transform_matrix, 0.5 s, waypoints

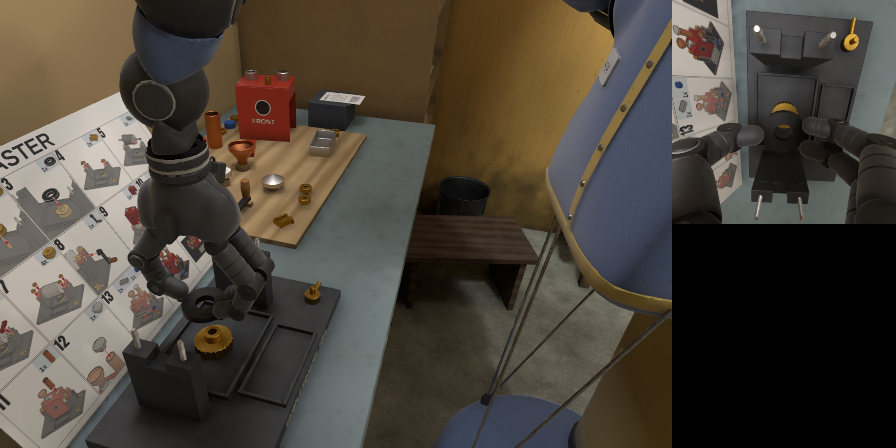R 642 280 898, -1 -1 -100, -100 9 1, 43, tips 0 -35 159, 15 30 161, -15 30 160. Camera 420 673 1293, 13 -83 -55, -98 -18 3
matrix: -0.090 -0.996 -0.009 0.642 -0.996 0.090 -0.012 0.280 0.012 0.007 -1.000 0.898; gripper: 0.043; thumb: 0.000 -0.035 0.159; index: 0.015 0.030 0.161; middle: -0.015 0.030 0.160

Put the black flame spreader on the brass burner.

matrix: -0.090 -0.996 0.001 0.642 -0.996 0.090 -0.007 0.280 0.007 -0.001 -1.000 0.866; gripper: 0.028; thumb: 0.000 -0.030 0.157; index: 0.015 0.026 0.158; middle: -0.015 0.026 0.158
